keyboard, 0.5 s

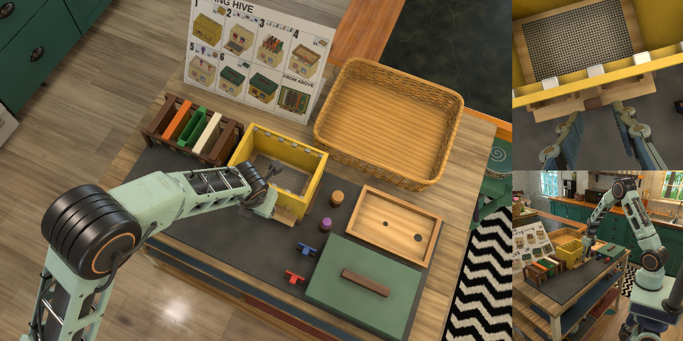R 6 1035 375, 9 98 17, 90 -1 -43, 40. Base. Camera 1131, 0 91 42, 100 0 0

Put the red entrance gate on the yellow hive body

> d42 r13 s97 k5 j2 z9
